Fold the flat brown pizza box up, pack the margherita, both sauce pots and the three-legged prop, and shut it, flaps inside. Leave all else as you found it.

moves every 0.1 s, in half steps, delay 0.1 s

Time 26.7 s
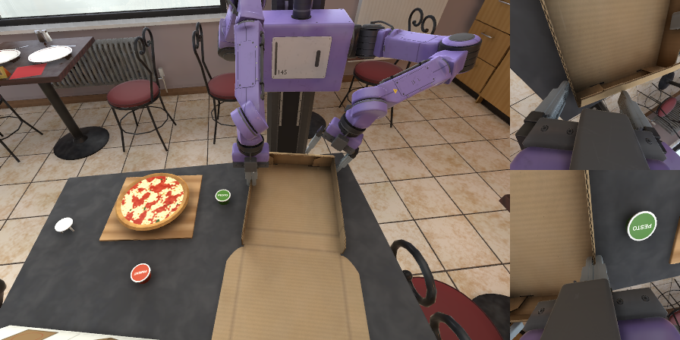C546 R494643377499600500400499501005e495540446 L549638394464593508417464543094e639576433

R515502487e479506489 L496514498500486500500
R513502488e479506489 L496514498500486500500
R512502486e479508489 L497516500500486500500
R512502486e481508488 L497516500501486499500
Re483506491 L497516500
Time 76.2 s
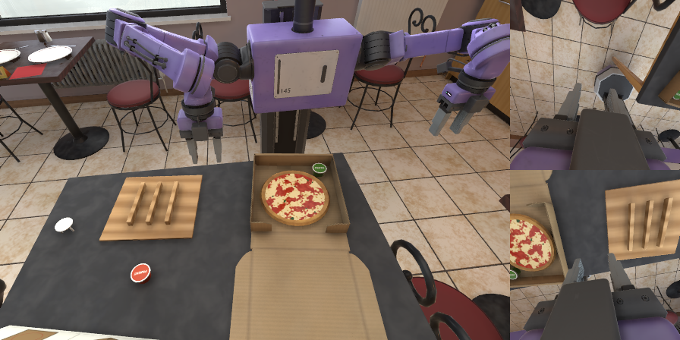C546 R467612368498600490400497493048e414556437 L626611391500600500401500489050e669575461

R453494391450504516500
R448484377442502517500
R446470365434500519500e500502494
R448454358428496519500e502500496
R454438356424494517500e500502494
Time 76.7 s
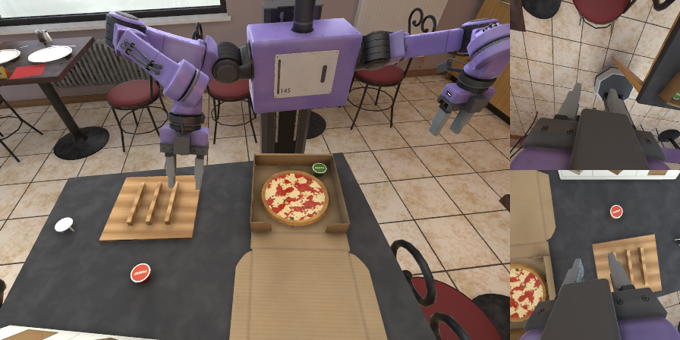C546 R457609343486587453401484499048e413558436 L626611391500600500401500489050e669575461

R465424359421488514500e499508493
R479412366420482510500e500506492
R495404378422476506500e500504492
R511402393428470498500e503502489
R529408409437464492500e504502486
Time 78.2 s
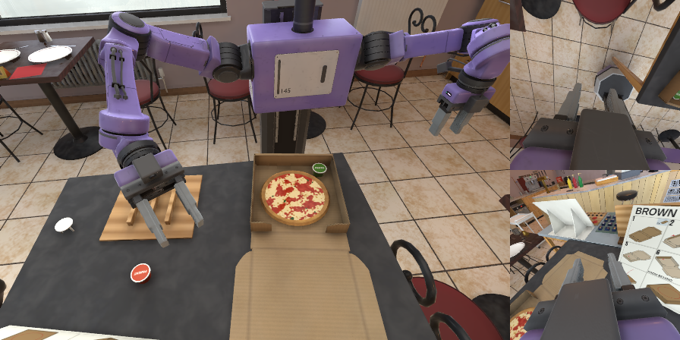C546 R471586302557535425420504441048e420556424 L626611391500600500401500489050e669575461

R467592538577494511500e524498467
R451586541577506517500e523498469
R435582545575516524500e523500469
R425570546571522528500e523500471
R417562545566528532500e523502471 L500500500
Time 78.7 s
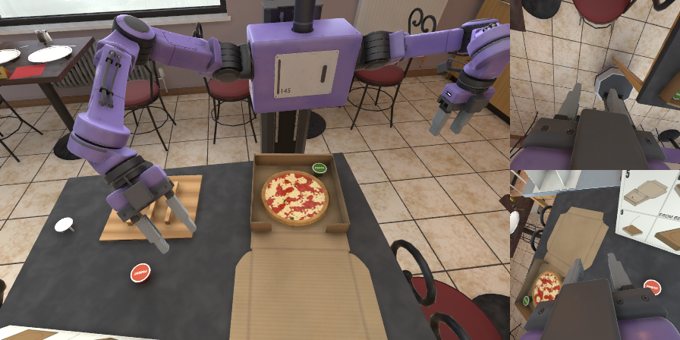C546 R462605310551574457418527450048e425556418 L626611391500600500401500489050e669575461

R414550542559532533500e521502473
R416540541553534535500e521502476
R419528538546534534500e520502477
R422520536541532533500e519504480
R429512532534530532500e517506480
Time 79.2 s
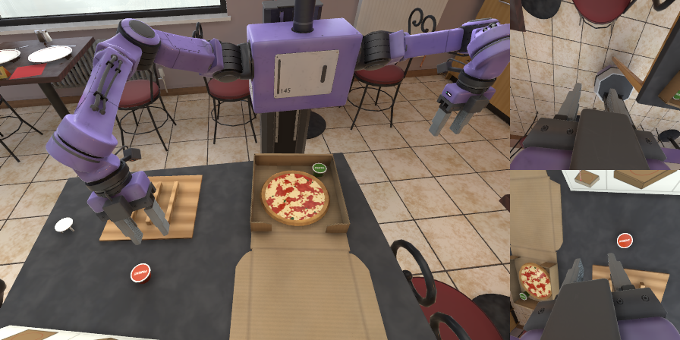C546 R444615319523596483404520482048e429556413 L626611391500600500401500489050e669575460

R439506528527528530500e514504485
R449502521520524525500e511502488
R459500518515518519500e509500492
R472500511511512515500e507502493
R483498508
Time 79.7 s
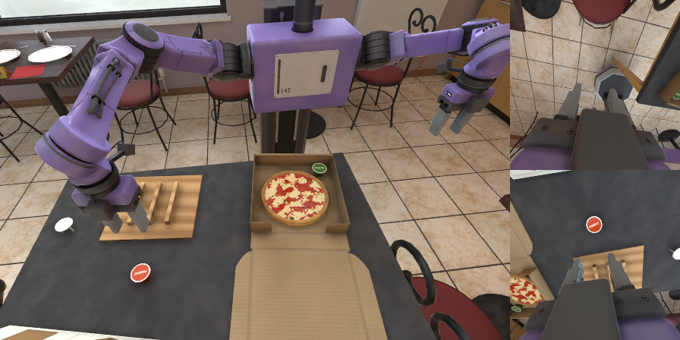C546 R432616324503600498400503503048e431557409 L626611391500600500401500489050e669575460

hold
hold
hold
R506534465500502500516
R509570433
R511604423
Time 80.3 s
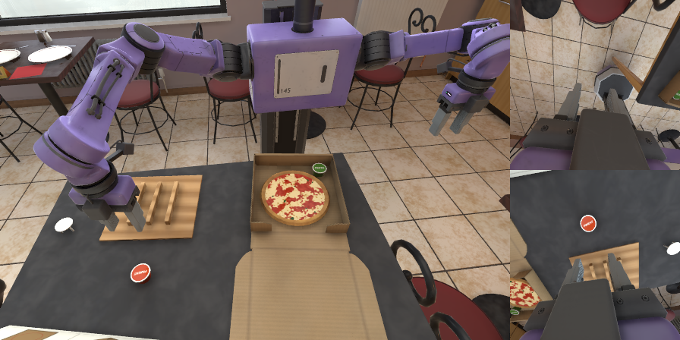C546 R431618323500600500400500505064e436561404 L626611391500600499401500489050e669575461

R509610438
R505578466
R501538489
R500508497
hold
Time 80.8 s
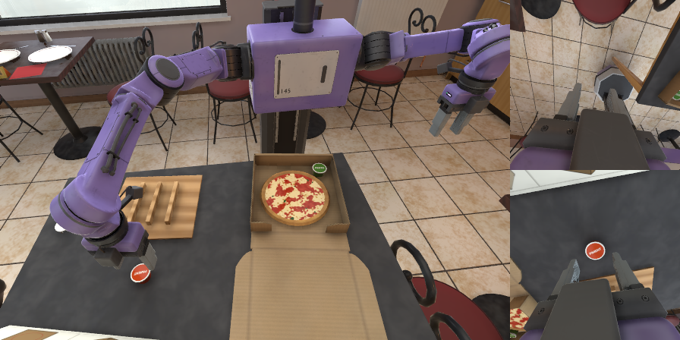C546 R432635313500600500400500505064e442571396 L626611391500600500401500489050e669575460

hold
R497520494
R496540493
R497558494
R499560496
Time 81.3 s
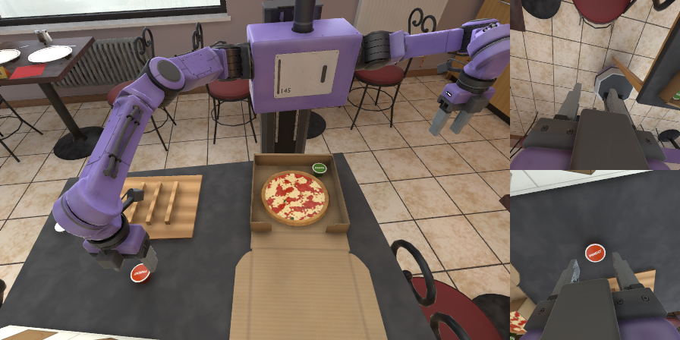C546 R432639312500600500400500505064e444574394 L626611391500600500401500489050e669575460

R500542497
R499520499
hold
hold
R500500500500500500472
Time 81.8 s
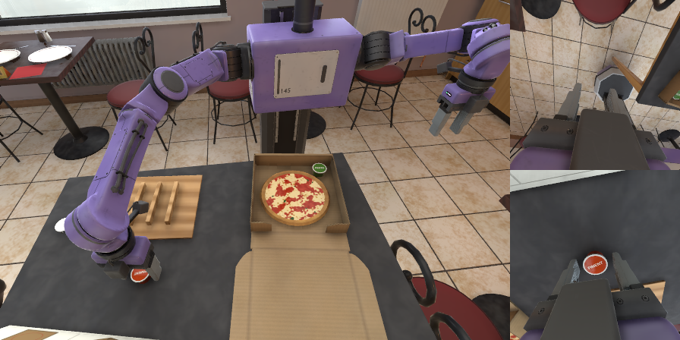C546 R432645311500600500400500505064e444576393 L626611391500600500401500489050e669575460

hold
hold
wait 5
R500492500
R501454501
R505412506
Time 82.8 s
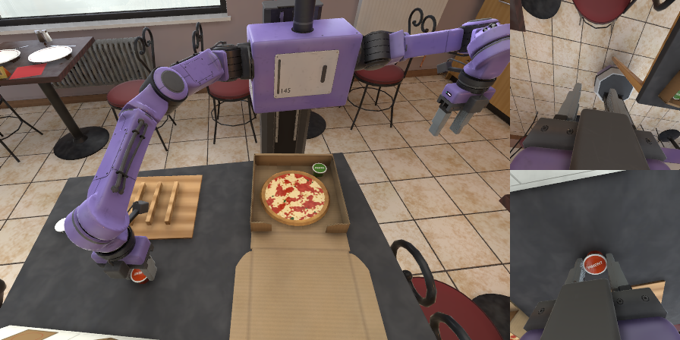C546 R432645311500600500400500505042e444577393 L626611391500600500401500489050e669575460

R524398527e470430535
R547414552
R576450582
R598478603
R613496619
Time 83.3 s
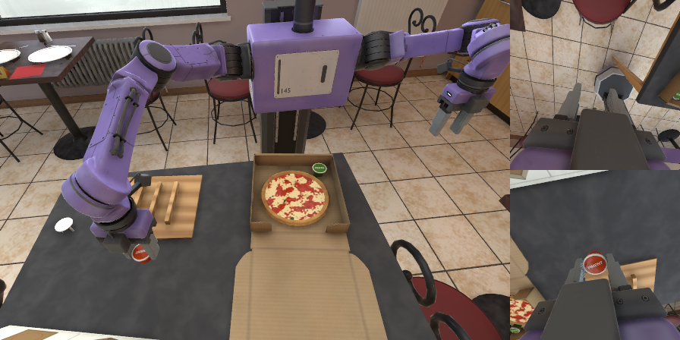C546 R440628320499600499400499505042e435559406 L626611391500600500401500489050e669575460

R618502625e459448574
R619502627e468460563
R619504627e480464553
R618502625e492464545
R618504625e504462537
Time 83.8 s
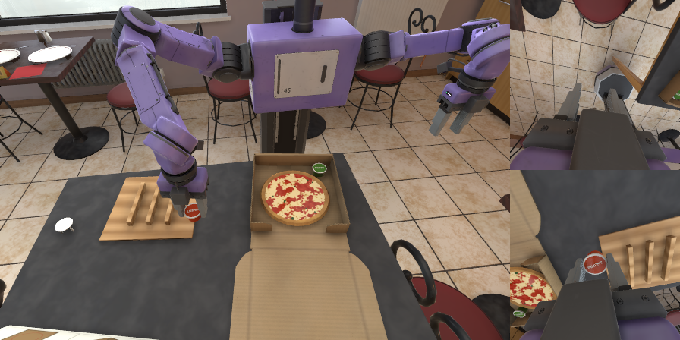C546 R465628347499600499400500505042e428549420 L626611391500600500401500489050e669575460

R618502625e513462529
R618502625e523460522
R618502625e532458514
R617504624e545456508
R617504624e556452503
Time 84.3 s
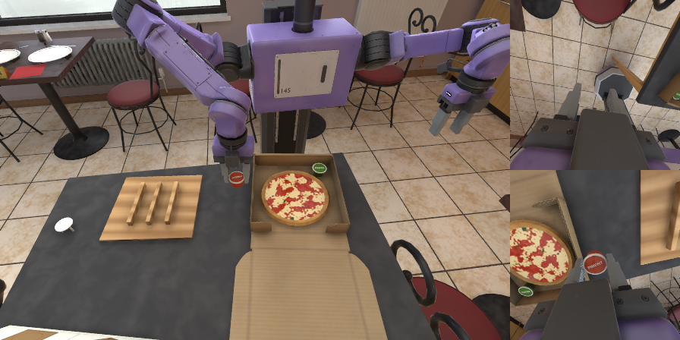C546 R488629371499600499400499505042e432541424 L626611391500600500401500489050e669575460

R611504618e562454500
R579502585
R541502546
hold
hold
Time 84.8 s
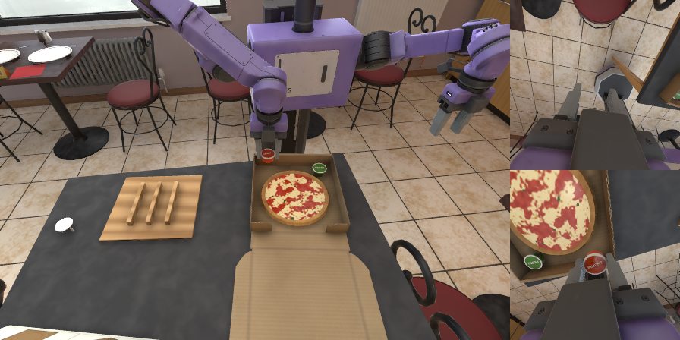C546 R507629392499600499400499505042e442533425 L626611391500600500401500489050e669575460

hold
hold
hold
R503498500
hold
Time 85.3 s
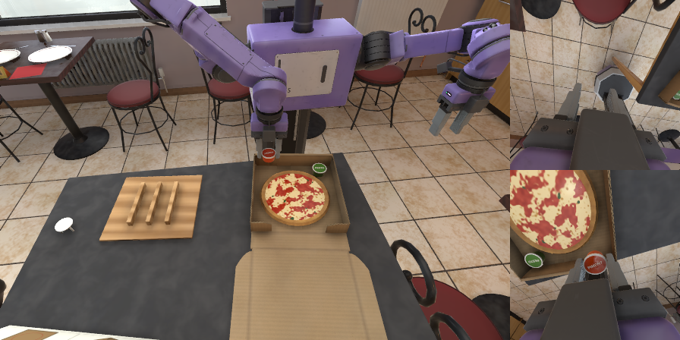C546 R508629392500600500400500505042e442533425 L626611391500600500401500489050e669575460

R501498499
hold
hold
R500528500
R497554500
R496570501500498500500e519514461
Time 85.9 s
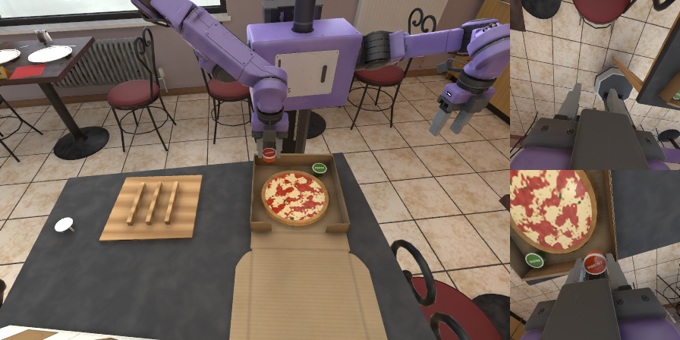C546 R508630392500600500400500505042e443533424 L626611391500600500401500489050e669575460

R497566500e516516464
R499554501e516514470
R500542503e515510475
hold
R500510500
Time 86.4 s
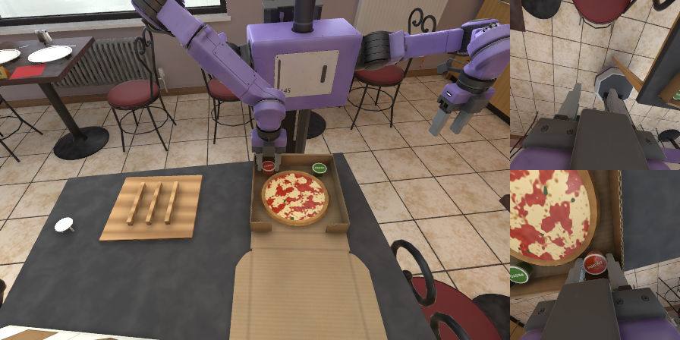C546 R507644392500600500400500504042e447536416 L626611391500600500401500489050e669575460

R500502500
L500500500
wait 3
R499500499
hold
R497500500
R497500500
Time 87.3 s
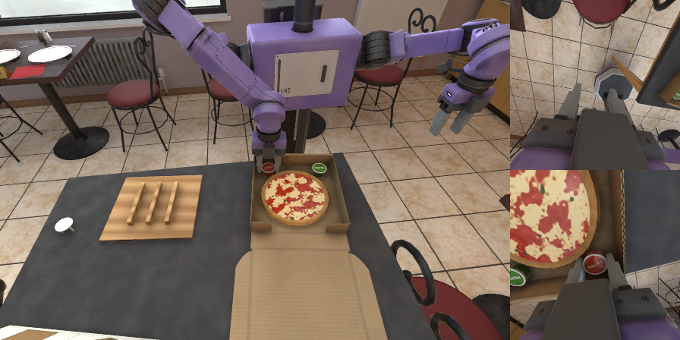C546 R507645392500600500400500504042e447536416 L626611391500600500401500489050e669575461

hold
hold
hold
R500500500500500500510
R500500500500500500508
hold
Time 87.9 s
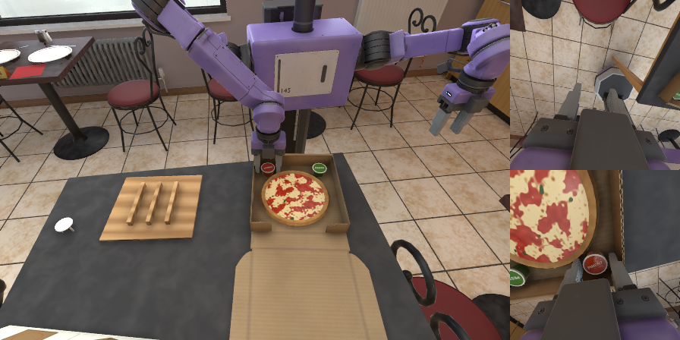C546 R507645392500600500400500504052e447536416 L626611391500600500401500489050e669575461

hold
R500476500
R499430499
R483400493e450486564
R458398486e423510564
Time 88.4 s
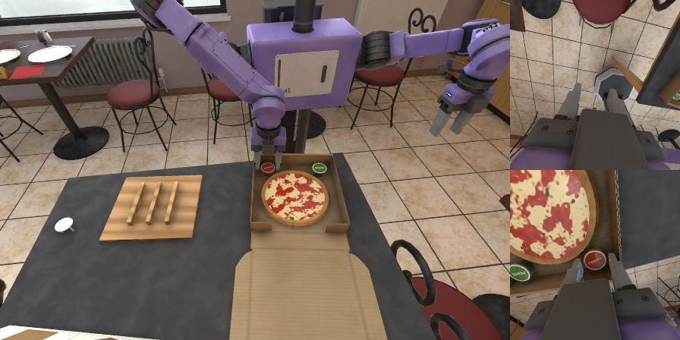C546 R506636391500600500400500505050e443534422 L626611391500600500401500489050e669575460

R421428475e387558548
R383460460e359610538
R355486450e351654537
R340498445e367680544
R337502445e398686546
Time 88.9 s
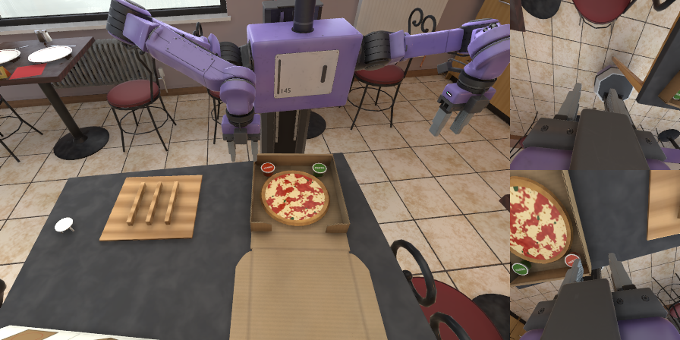C546 R486626384501600500400501504050e421549430 L626611391500600500401500489050e669575461

R337502445e431670546
R336502446
R336504446
R336504446
R336502446
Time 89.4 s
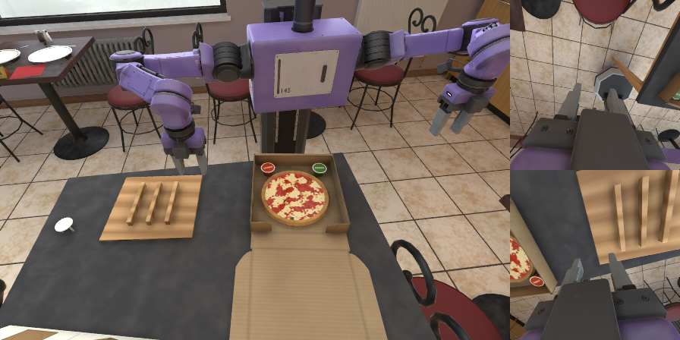C546 R449626371502600500400502504050e405586442 L626611391500600500401500489050e669575461

R336500446
R336500446
R337500445
R336500446
R337500445
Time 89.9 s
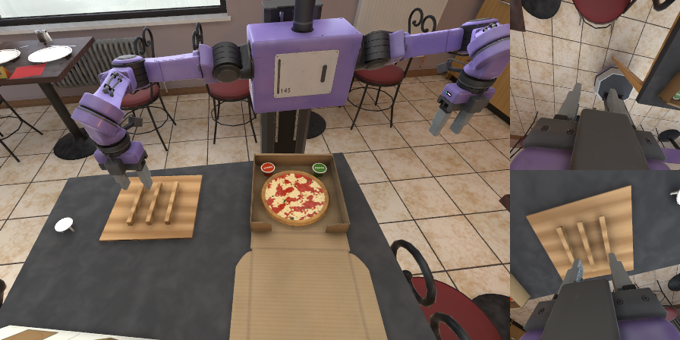C546 R414626359501600501400501504050e405585441 L626611391500600500401500489050e669575461

R336500446e520442447
R341502446
R350504450
R368516455
R398540465
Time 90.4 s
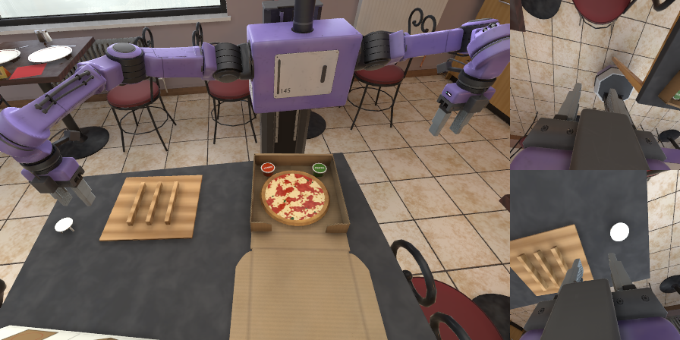C546 R381627349502600501400502504050e412574426 L626611391500600500401500489050e669575460

R432554475
R463544485
hold
hold
hold
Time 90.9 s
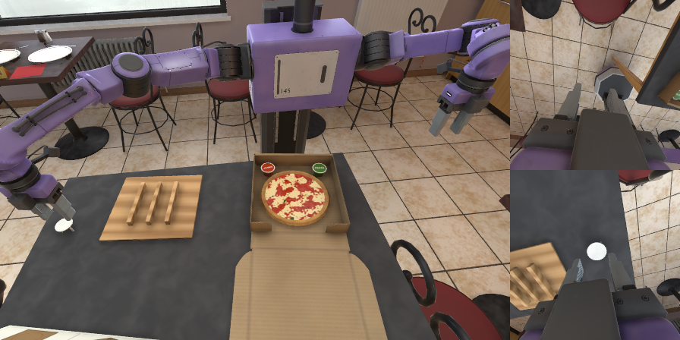C546 R373634345501600500400501504050e417577416 L626611391500600500401500489050e669575460

hold
R494520497500500500514
R489538494
R488556492
R492556494
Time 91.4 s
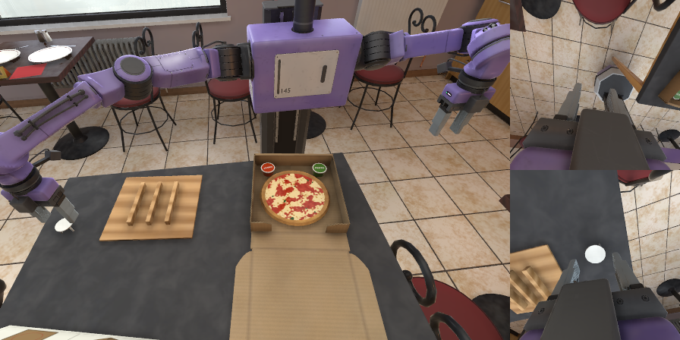C546 R371639345500600500400500504064e419580413 L626611391500600500401500489050e669575460

R494542497
hold
hold
hold
R500500500500500503469
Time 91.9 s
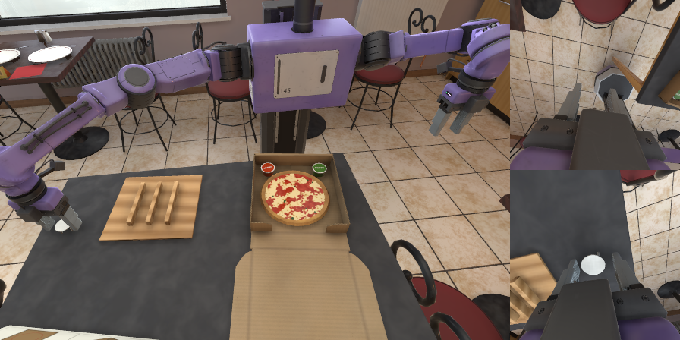C546 R371645344500600500400500504064e420582412 L626611391500600500401500489050e669575460

R500500500
hold
hold
hold
hold
hold
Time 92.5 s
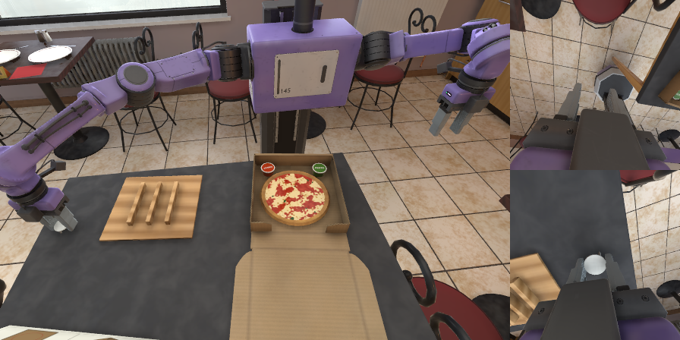C546 R371645344499600500400499504038e419582412 L626611391500600500401500489050e669575460

hold
R501492501
R503454500
R511414501
R537400502
R568416506501498499500e470456559
R610452509
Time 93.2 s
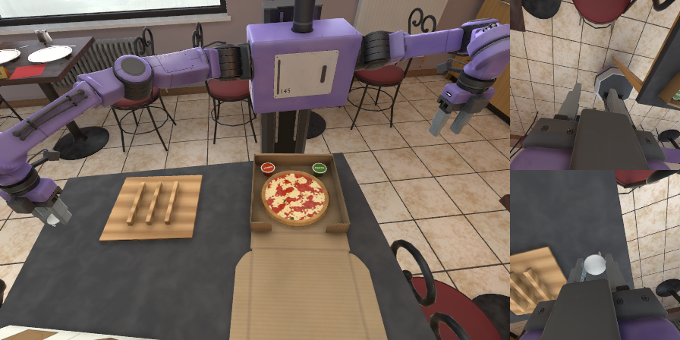C546 R372634344499600500400499504038e418576415 L626611391500600500401500489050e669575460

R640478509501496499500
R661494508501494499500
R668498510
R669500512500494497500e489502523
R668500510500494497500e497498508
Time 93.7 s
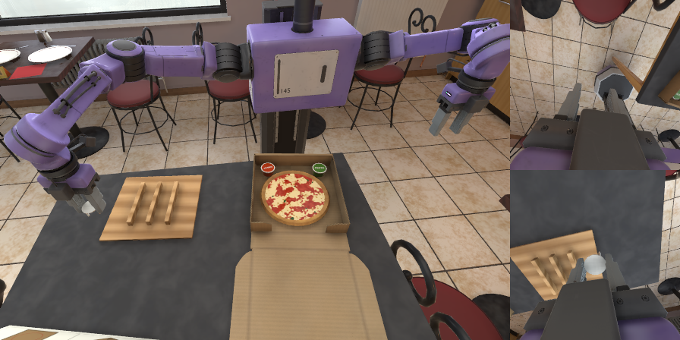C546 R404627346499600500400499501038e410572430 L626611391500600500401500489050e669575460

R668502510500494497500e506486495
R669500509501494499500e515474481
R668500510501494499500
R671500510
R668500510500494497500
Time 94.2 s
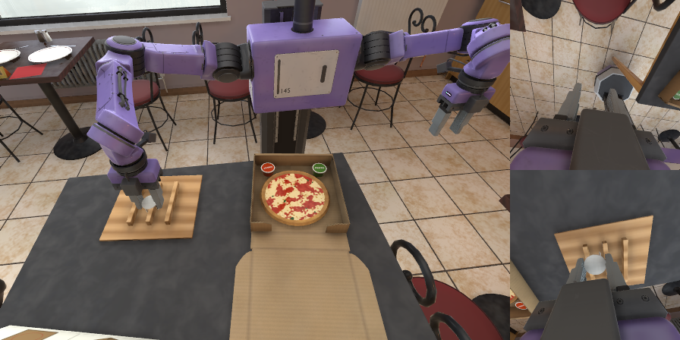C546 R440627348498600500400498497038e414567426 L626611391500600500401500489050e669575460

R669502512e552450448
R668500510500494497500e561454442
R668500510500494497500e570456437
R669500509500494497500e581456435
R671502510500494497500e590460435
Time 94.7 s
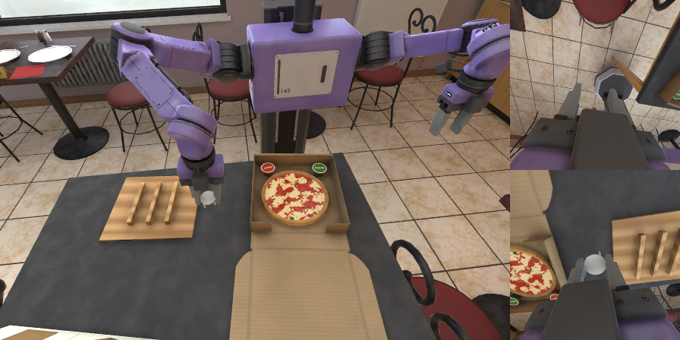C546 R475627350499600500400499493038e427556414 L626611391500600500401500489050e669575460

R671502510500494497500e601466436
R671500510500494497500e608472441
R669500512500494497500e616478444
R669500512e620486448
R669502512500494497500e626494454
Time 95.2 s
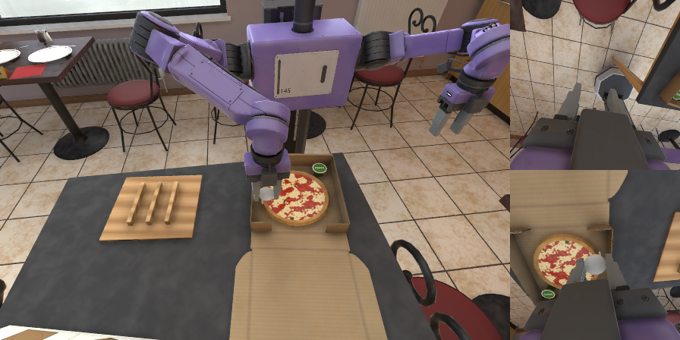C546 R508627352499600500401499489038e446550404 L626611391500600500401500489050e669575460

R671502510e632500462
R671502510500494497500e638510468
R662500510500494497500e633516477
R616502509e593516486
Re548512494
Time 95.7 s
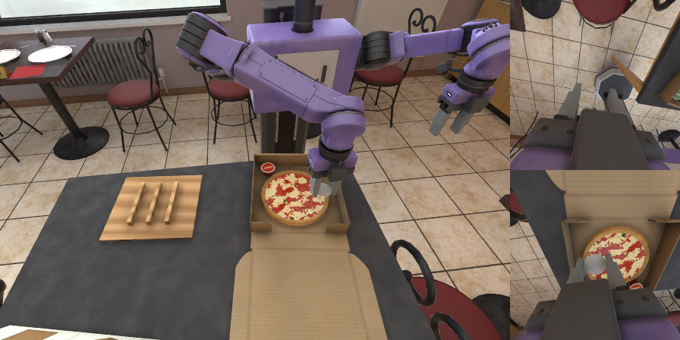C546 R546626354499600500401499485038e479551396 L626611391500600500401500489050e669575460

R518502502
hold
hold
B499500499
B495500489
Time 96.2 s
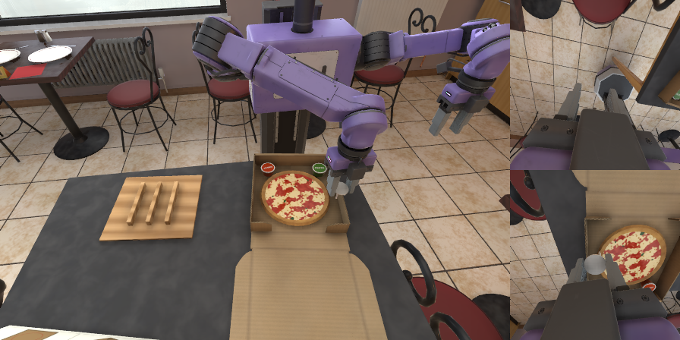C546 R551627355500600500401500485038e480551395 L625611391500600500401500489050e669575460

B488500472
R496498501 L496498501 B480501453
R491498502 B475501442
L494496503 B475501442
B480501454
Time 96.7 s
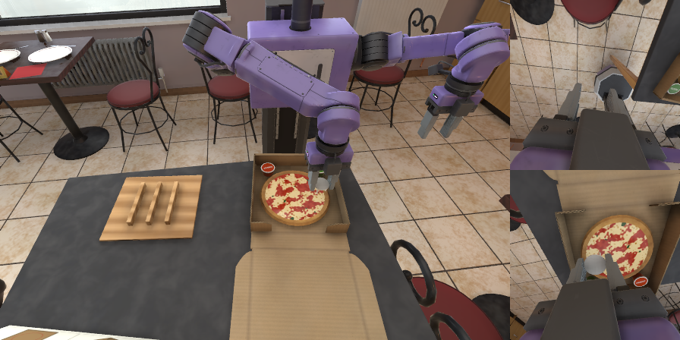C546 R536627360500600500400500496038e470552409 L615611388500600500400500500050e665575453

B488500472
R506502497 L504504496
L506504497
hold
hold
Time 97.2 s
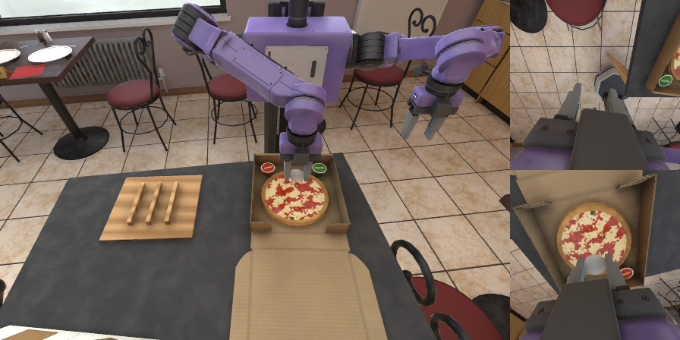C546 R525627366500600500400500504038e464551420 L606611387500600500400500509050e662575447

hold
L499498501
hold
hold
R500528500 L500500500
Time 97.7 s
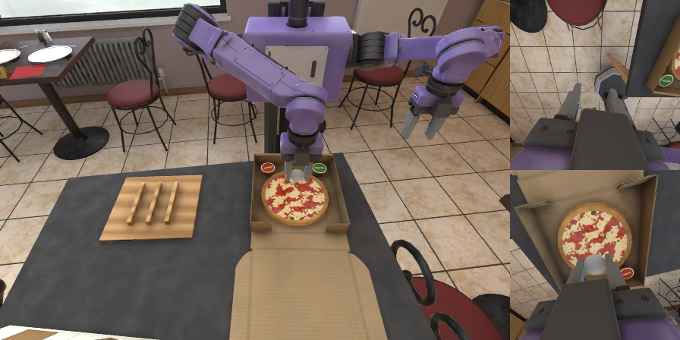C546 R525627366500600500400500504038e464551420 L606611387500600500400500509050e662575447

R499554501
R499572501
R500566500
R500554500e502524487
R500542503e499520490
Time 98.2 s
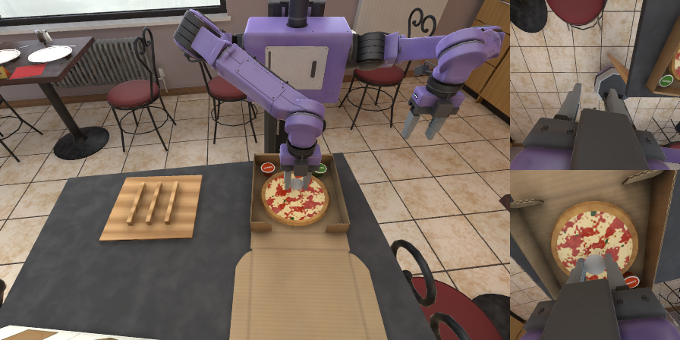C546 R525638366500600500400500504038e465556418 L606611387500600500400500509050e662575447

R499526501e499514493
Re500506497
hold
hold
hold
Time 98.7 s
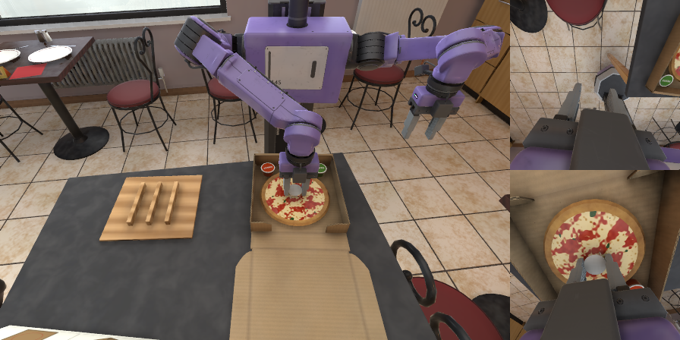C546 R525642367500600500400500504038e465557417 L606611387500600500400500509050e662575447

R500502500500500500512 L475510455499494511460
R500494500 L451520410497486521460
R500458500500498500500 L430528372497482530460
R499418501500492500500e489466518 L425528363497480532486
R498406518500474500500e479462522 L424528364497480532500e445492415
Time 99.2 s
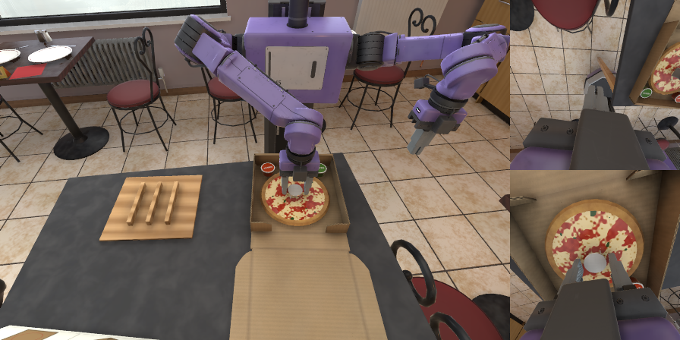C546 R525637366500600500400500503050e464555418 L596615369486599499401486500000e655571436

R495422539500450500500e466472519 L425526366494480532500e441504416
R494456559501424501500e455488516 L424528364494480532500e436514417
R492478569501406501500e447500513 L425528360494480532500e429518421
R490494576501396501500e444510510 L425528360495480534500e422524422
R492496580501392501500e446516508 L427528362493478534500e416530425
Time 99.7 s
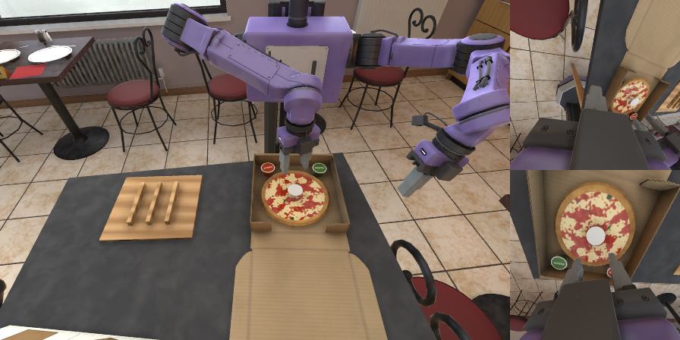C546 R524626378500600500412500452050e455552422 L581620340464593494408464486000e640573417

R490496582500390500500e447520507 L432532368492478536500e416542433
R493496582503390500500e452522506 L444538375491478538500e422552444
R492502577503396500500e456526505 L468552389489476542500e447564459
R492512572501404501500e463530501 L487564404485476543500e469572477
R494534556501426501500 L491568427485478540500
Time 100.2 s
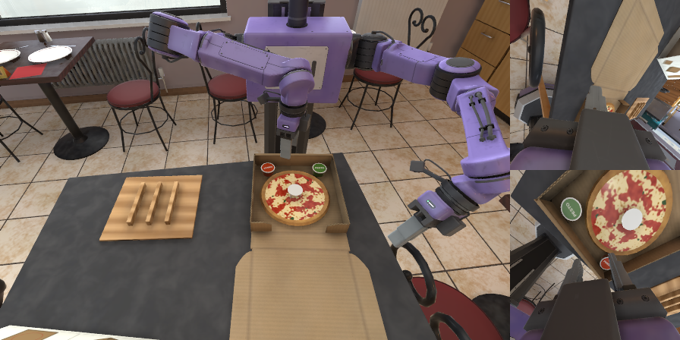C546 R522625393500600500466500406050e446555423 L570628317444581484422442476000e626581407

R497552538501450501500 L483560448487482533500
R499546520503474500500 L482540471490488519500
R500528508
hold
L500498500499498501500
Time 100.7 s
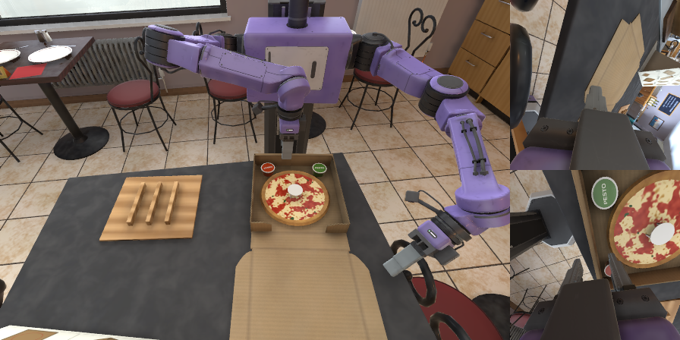C546 R521633400500600500496500400050e442561422 L568638308433569472437427474000e623592405

hold
L500500500
hold
R499502501500500500484
R501518501 L497500500500502500500
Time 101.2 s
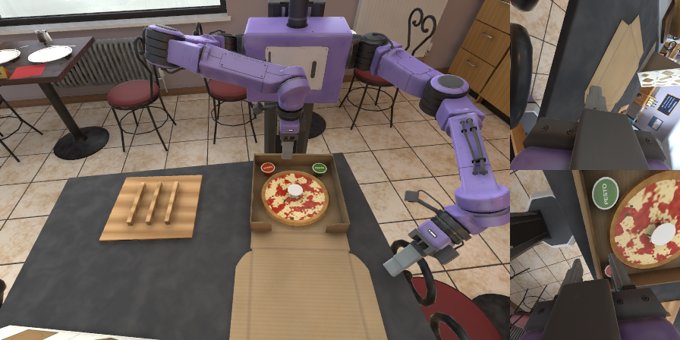C546 R521633400500600500496500400050e442561422 L568638308433568472437427474000e623592405

R503540503
R501558501e502532485
R500562500e502534485 L499502499
R500544500e501528489
R501522501499500499500
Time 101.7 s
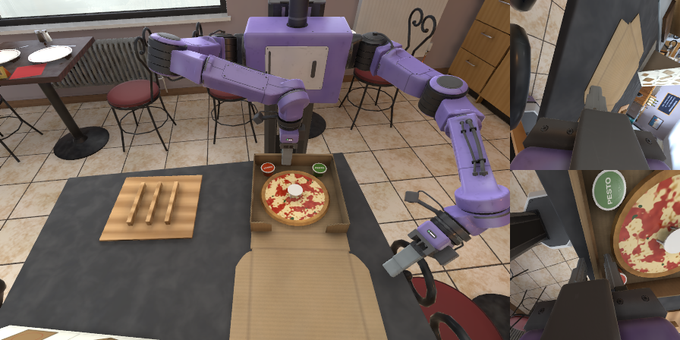C546 R522644400499600501496501400034e443567419 L568638308432568472437427474000e622592405

hold
hold
hold
R499500499500500500466
hold
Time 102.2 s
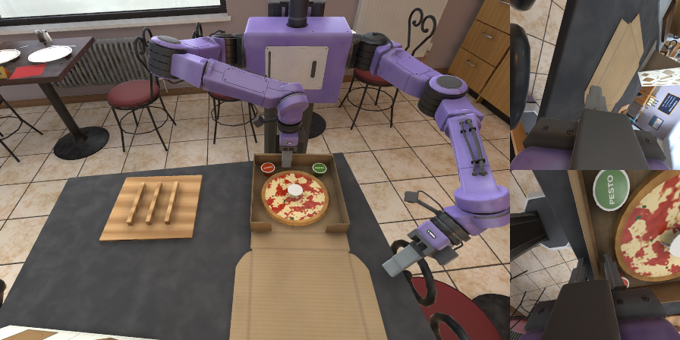C546 R522644400500600500496500400032e443567419 L568638308432568472437427474000e622592405

hold
R499500501
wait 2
R499500501497500500500
R500500503484500501500
R500500506467502503500
